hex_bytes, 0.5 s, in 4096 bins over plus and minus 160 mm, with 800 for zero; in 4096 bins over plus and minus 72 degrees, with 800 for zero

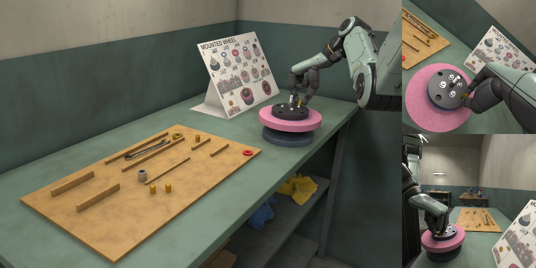R 332 373 1117, -2 100 1, -79 -3 62, 1, tips 20 42 148, 22 69 149, 8 54 76, -14 51 67. Base. Camera 493, 0 41 91, 100 0 0

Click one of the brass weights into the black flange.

7FB805803800815802FFF800800800800800800800800800800800800800800800
